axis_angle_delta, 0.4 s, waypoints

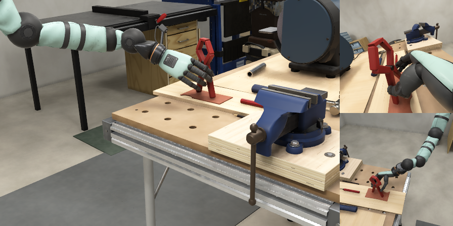R 356 622 85, 23 76 -61, 97 -26 4, 50, tips 16 16 124, 23 78 125, 5 82 126, -13 73 122, -34 74 110. Base. Camera 1216 -356 461, -67 65 -36, 71 71 -5

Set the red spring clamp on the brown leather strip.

position: -0.1 0.0 -0.1; rotation: -0.80 -0.49 0.33 0.1; gripper: 5.5; thumb: 0.0 -0.4 0.0; index: 0.0 0.3 0.0; middle: 0.0 0.3 0.0; ring: 0.0 0.4 0.0; little: -0.1 0.3 0.0
base: 0.0 0.0 0.0
